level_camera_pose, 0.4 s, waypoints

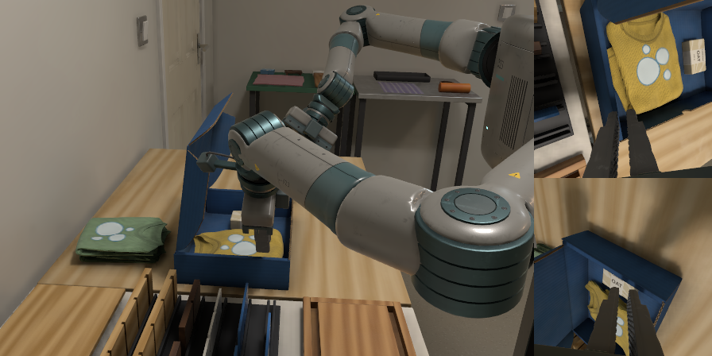R 35 457 1131, -53 74 -40, 83 56 -6, 12. L 6 452 817, 4 88 47, 8 -47 88, 11. Base. Camera 557, 1 37 93, 100 -3 0
R509614533447574460583556494012 L501613454504588547508453588011 B500500500

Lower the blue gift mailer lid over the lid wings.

R506607537454577456584554507025 L498606450504588547497453588025
